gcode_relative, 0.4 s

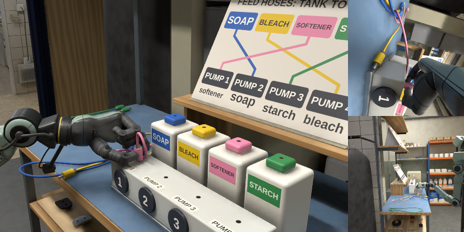R 593 224 95, 93 -15 -33, 22 96 19, 1, tips 17 42 127, 24 71 131, 8 54 76, -14 52 67. Base. Camera 904 -453 443, -31 89 -32, 94 33 0

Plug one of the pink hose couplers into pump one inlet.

G91 G1 X1.7 Y-1.3 Z0.3 A3.5 B-0.7 C0.0 S0.0
